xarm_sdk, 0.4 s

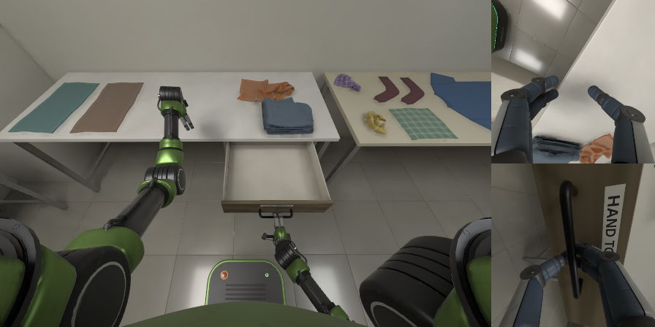R 393 -155 688, 97 2 -24, 24 0 97, 0, tips 0 -5 143, 12 -1 143, -12 0 143. L 799 302 930, 11 -9 -99, 90 44 6, 44, tips 0 31 146, 12 -30 147, -12 -30 147. Base. Head 0 55. Camera 108 0 1552, 57 0 -82, 0 -100 0
right.set_servo_cartesian([393.0, -154.9, 688.4, 104.0, -0.1, 91.1])
right.set_gripper_position(0)
right.move_thumb(0.0, -4.9, 142.7)
right.move_index(11.5, -0.7, 143.3)
right.move_middle(-11.5, -0.3, 142.6)
left.set_servo_cartesian([799.1, 302.4, 930.5, 176.6, 7.2, 115.8])
left.set_gripper_position(298)
left.move_thumb(0.0, 31.4, 145.6)
left.move_index(11.5, -29.9, 146.9)
left.move_middle(-11.5, -29.8, 146.8)
base.move(0.0, 0.0, 0.0)
head.move(0.0, 54.9)

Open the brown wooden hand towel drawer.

right.set_servo_cartesian([393.0, -155.2, 688.8, 104.1, -0.1, 91.1])
right.move_thumb(0.0, -2.3, 141.5)
right.move_index(11.5, -2.0, 142.1)
right.move_middle(-11.5, -1.6, 141.5)
left.set_servo_cartesian([797.7, 302.5, 931.6, 176.5, 7.2, 115.8])
left.move_thumb(0.0, 31.0, 145.6)
left.move_index(11.5, -29.4, 146.8)
left.move_middle(-11.5, -29.1, 146.8)
base.move(-0.2, 0.0, 0.0)
head.move(-0.1, 54.9)
